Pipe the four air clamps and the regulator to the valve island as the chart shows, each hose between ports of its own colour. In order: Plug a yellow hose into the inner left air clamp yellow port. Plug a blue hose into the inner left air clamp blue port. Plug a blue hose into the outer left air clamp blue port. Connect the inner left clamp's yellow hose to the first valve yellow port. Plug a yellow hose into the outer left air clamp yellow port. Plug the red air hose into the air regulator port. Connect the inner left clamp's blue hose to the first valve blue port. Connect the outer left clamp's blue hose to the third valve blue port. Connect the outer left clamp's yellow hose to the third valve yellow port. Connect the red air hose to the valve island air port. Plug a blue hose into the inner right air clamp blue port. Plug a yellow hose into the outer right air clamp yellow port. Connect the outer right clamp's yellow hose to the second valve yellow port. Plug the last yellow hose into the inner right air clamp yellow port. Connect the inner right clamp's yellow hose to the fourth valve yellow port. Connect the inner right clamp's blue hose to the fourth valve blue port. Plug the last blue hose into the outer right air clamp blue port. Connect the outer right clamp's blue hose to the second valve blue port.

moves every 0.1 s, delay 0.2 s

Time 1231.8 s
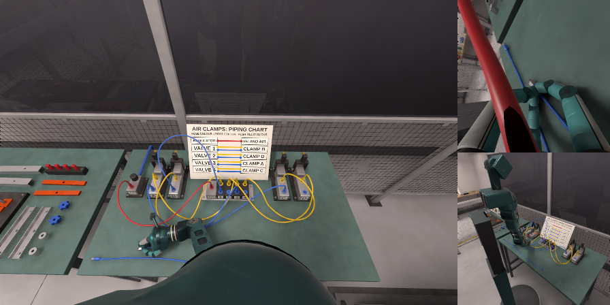C551 R412712293423562482560579514000t500501647i510506651m490505651e492647262 E513551

R505486488
R504487491
R501489496
R500493499
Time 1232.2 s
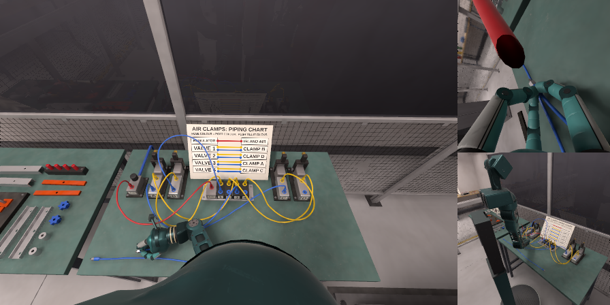C551 R414706289423562482560579514000t500501647i510506651m490506651e497649254 E513551

hold
hold
hold
hold
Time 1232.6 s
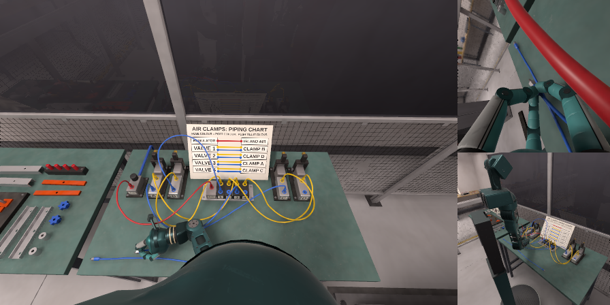C551 R414705288423561482560579514000t500501647i510506651m490506651e498650252 E513551

hold
hold
hold
hold
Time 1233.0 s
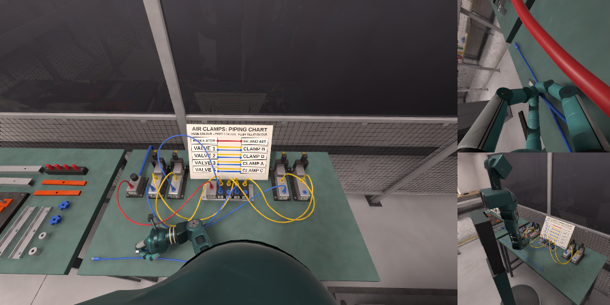C551 R414705288423561482560579514000t500501647i510506651m490506651e497649252 E513551

hold
R501495500
R503489499
R506482498
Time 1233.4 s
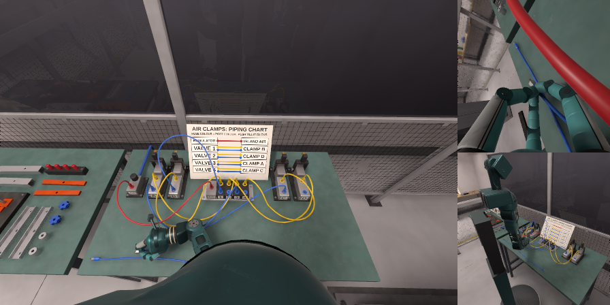C551 R414704289423561482560579514000t500501647i510506651m490506651e498650252 E513551

R508474498
R510467498
R512463498501500500500i466480468m535480467
R515464500505499498500
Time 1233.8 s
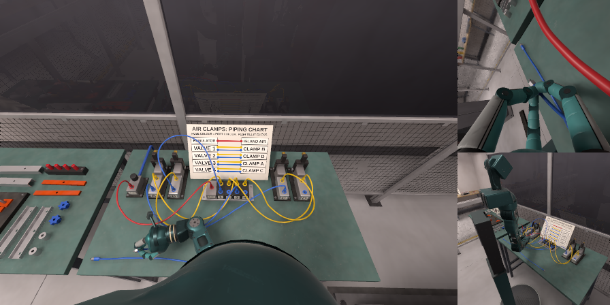C551 R418691288423562482560579514000t500501647i510506651m490506651e501650245 E513551

R518468504509499495500
R523473509516498492500
R528478514522497489500
R532483518526496487500
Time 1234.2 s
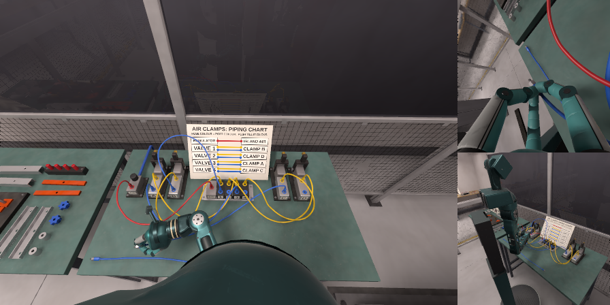C551 R425679290428569491565571526000t500501647i510506651m490506651e505650239 E513551

R534485521529495485500
R536487522530495483500
R537488523530495482500
R539490523530494481500
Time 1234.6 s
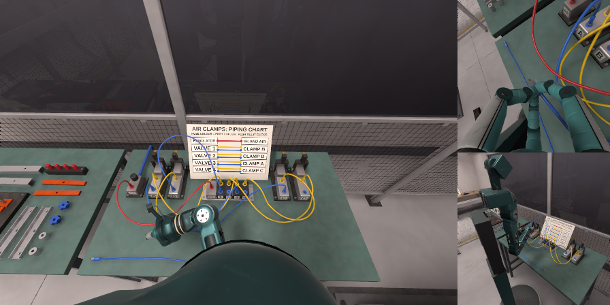C551 R441673299445581518575539554000t500501647i510506651m490506651e505650237 E513551

R540491524530494480500
R542493525529494480500
R544495526527493479500
R545496527526493477500
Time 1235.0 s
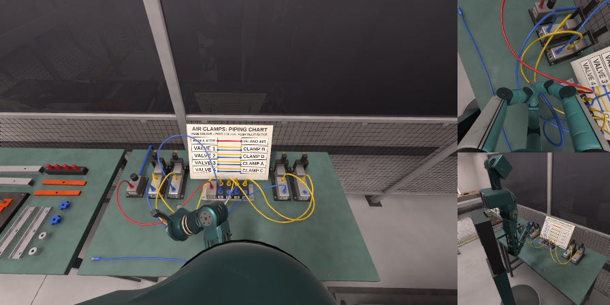C551 R461668311467577554573484567000t500501647i510506651m490506651e505650234 E513551

R547496529525492476500
R548497530523491475500
R549497531520490474500
R550498532516489473500
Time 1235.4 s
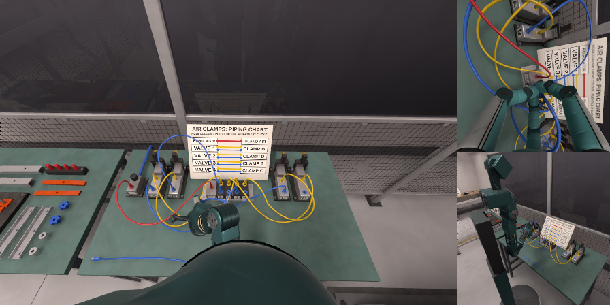C551 R480666323482565574555444562000t500501647i510506651m490506651e504650233 E513551

R551498534513488473500
R552500534509487473500
R552502533505486473500
R548504529501487475500
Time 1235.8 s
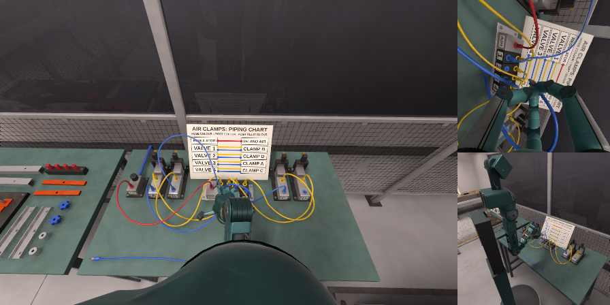C551 R502665337491554584517418554000t500501647i510506651m490506651e503650240 E513551

R540505524499489479500
R528505517498492484500
R518504511498495490500
R509502506499497495500
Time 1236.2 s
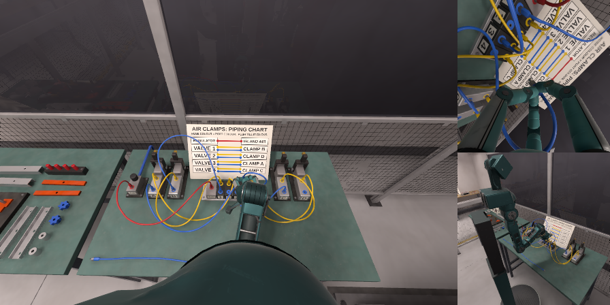C551 R520667346494556582482418554000t500501647i510506651m490506651e506650251 E513551

hold
R499500500500500499500
R499500500
hold
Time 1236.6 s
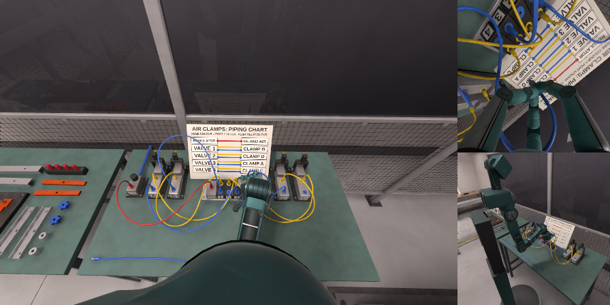C551 R522667348494557582477419555000t500501647i510506651m490506651e507649253 E513551

hold
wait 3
R500503500499500500500
R500506500497500501500
R500511501495500502500
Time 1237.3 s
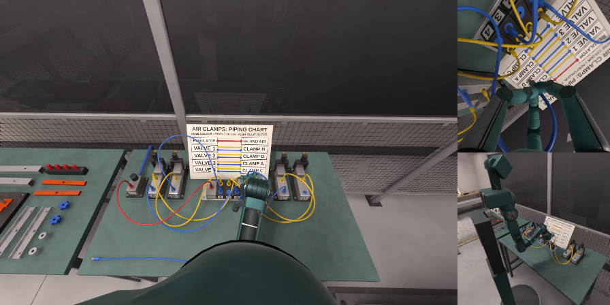C551 R522667348494557582477420555000t500501647i510506651m490506651e507649253 E513551

R500515502493500502500
R500518502492500502500
R500519501492500503500
R500518501492500503500
